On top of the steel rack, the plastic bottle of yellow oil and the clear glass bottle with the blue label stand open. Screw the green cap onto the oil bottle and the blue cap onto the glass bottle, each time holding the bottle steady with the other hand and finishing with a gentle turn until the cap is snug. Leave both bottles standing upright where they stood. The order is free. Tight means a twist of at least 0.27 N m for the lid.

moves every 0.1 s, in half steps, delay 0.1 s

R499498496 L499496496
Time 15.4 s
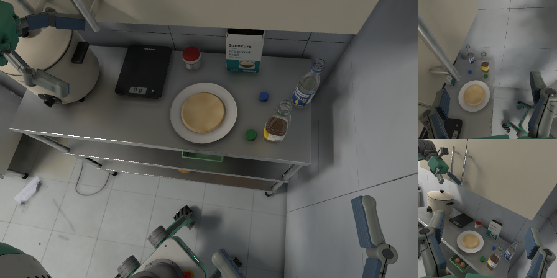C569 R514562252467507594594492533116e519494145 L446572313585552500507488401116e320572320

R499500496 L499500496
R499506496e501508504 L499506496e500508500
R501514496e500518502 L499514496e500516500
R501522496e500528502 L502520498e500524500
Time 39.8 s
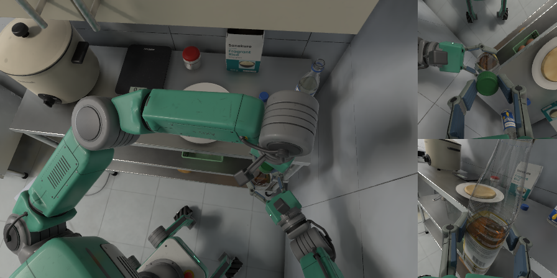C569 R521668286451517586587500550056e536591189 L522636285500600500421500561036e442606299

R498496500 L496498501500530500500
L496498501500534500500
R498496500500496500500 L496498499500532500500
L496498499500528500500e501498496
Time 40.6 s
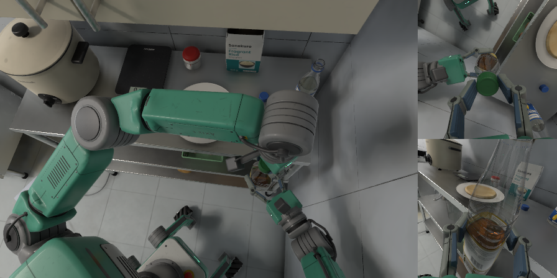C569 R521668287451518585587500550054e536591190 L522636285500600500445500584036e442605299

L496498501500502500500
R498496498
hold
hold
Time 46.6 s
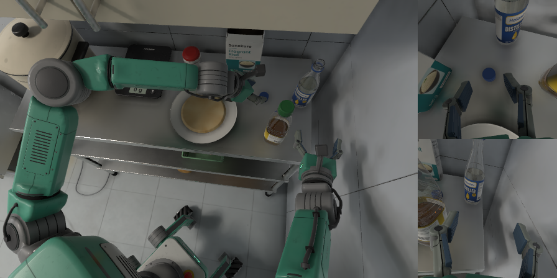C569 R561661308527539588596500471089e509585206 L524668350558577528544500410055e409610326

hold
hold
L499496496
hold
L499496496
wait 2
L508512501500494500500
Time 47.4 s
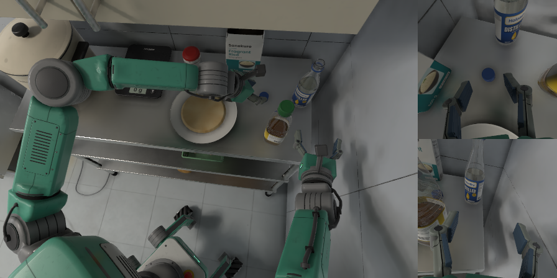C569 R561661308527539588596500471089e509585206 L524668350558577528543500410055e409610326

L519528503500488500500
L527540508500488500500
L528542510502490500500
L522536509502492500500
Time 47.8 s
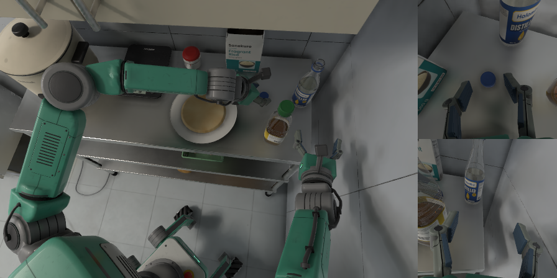C569 R561661308527539588596500471089e509586206 L529675352555577532550500413055e415612325

L517522508
L508510503
hold
hold
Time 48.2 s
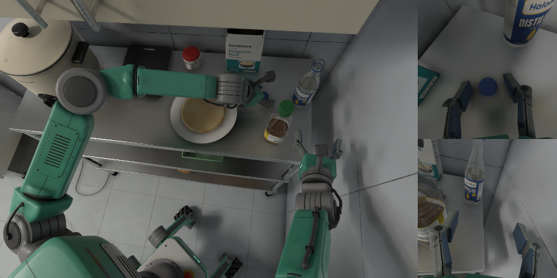C569 R561661308527539588596500471089e509585206 L532680353555577534552500415055e420616324

L500496498500500500460
L500496498500500500460
L499498496500500500460
L499496496
L500496498500500500460
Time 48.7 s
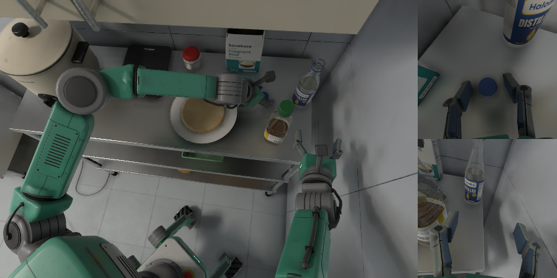C569 R561661308527539588596500471089e509585206 L532680353555577534552500415046e420616324

L500496498500500500490
L500496498500500500490
L497496496500500500490
hold
L500496498
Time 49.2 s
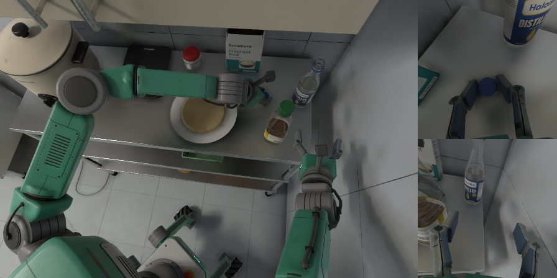C569 R561661308527539588596500471089e509585206 L532680353555577533552500415031e420616324

hold
hold
hold
R505498509502496500495 L492480489
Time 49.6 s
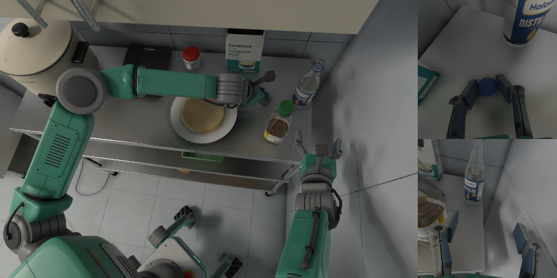C569 R561661308527539588596500471089e509585206 L532680353555577533552500415031e420616324

R514498524504488499489 L482460476502502500500
R518500538508482499500 L472448458502504502500
R517500548512478498484 L463448439500506502500
R508502557516478498500e581566512 L459454425498506500500
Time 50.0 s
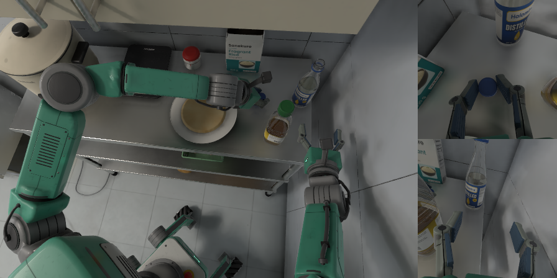C569 R563662315518535592598500481074e517590206 L527672347555576533550501414031e416610324

R499504561518478497500e566572521 L458460419498508500500
R490506556518482499500e543568528 L462470423500508502500
R485504547518486499500 L466478432500506502500
R483504535514490500500 L474484447498506500500
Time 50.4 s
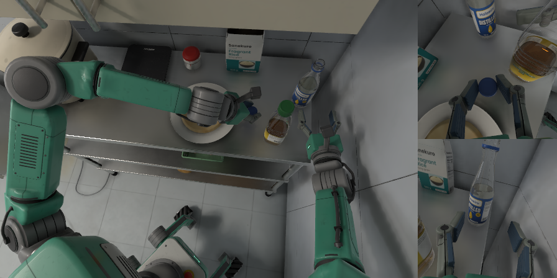C569 R563663328505524597600500495073e530602209 L519665331557576530546501411031e407601321

R485502524510494499500 L482488462
R492498511506496499500 L491494479
hold
hold
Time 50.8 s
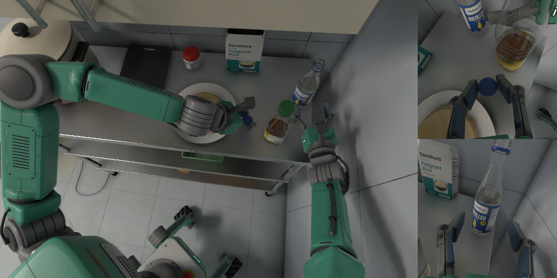C569 R561664333500518598600500500073e531609213 L515663325558577528544500410031e403597320

hold
R497498523
R497500547500502500500
R497504565500502500500
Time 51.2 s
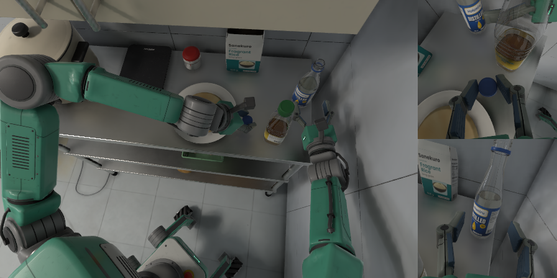C569 R561664336500517598600500500073e531610214 L515663324558577528544500410031e403597320

R500502569
R499500559
R500498540
R501496518
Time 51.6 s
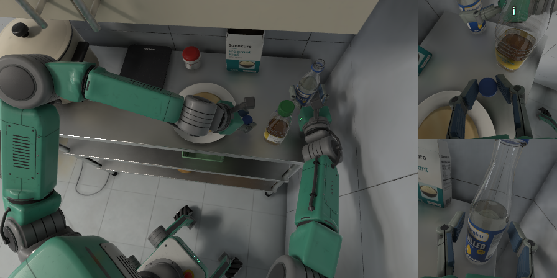C569 R561666350501518598600500499073e529623223 L516663325558577528544500410031e403597320

hold
hold
R499496494502500500464
hold
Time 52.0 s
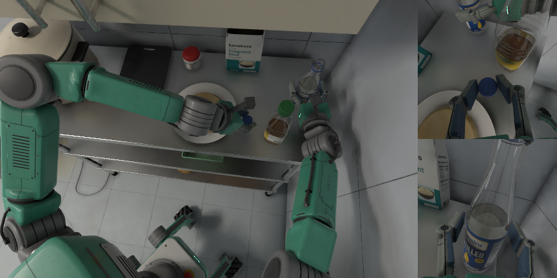C569 R561666352501517598600500499073e528627225 L515663325558577528544500410031e403597320

hold
hold
hold
hold
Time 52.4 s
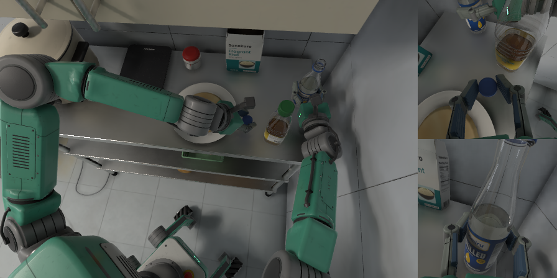C569 R561666352501517599600500499052e528627225 L515663325558577528544500410031e403597320

hold
hold
hold
hold
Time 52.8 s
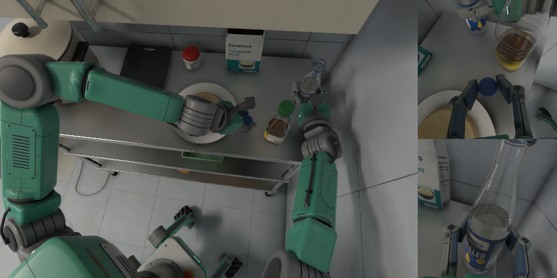C569 R561666352501517599600500499052e528627225 L515663325558577528544500410031e403597320

R499498494
hold
hold
R499480480 L497490482
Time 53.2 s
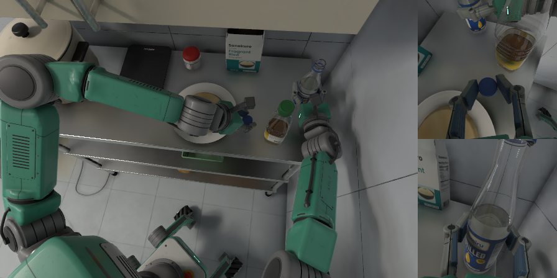C569 R561666352501517599600500499052e528627225 L515663325558577528544500410031e403597320

R500464460498498500500e512452474 L495482466
R498450432500494500500e517426453 L493472451
R495452408500492500500e520416442 L491466441
R495462396500492500500e521418434 L493464436
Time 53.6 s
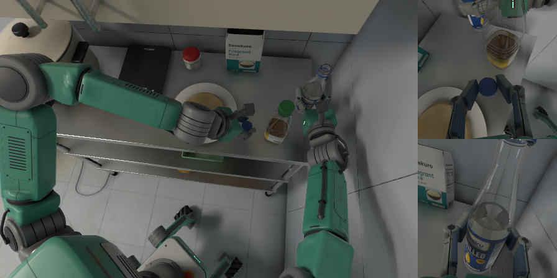C569 R561660342499518598600500501052e530616219 L514660317558577528544500410031e403594318

R492468394500492500500e518428433 L494462434
R485478395500488500500e516442433 L495460436
R473486397500484500500e517452435 L495460438500502500500e506474469
R459496401500482500500e516462441 L495458440e506474469
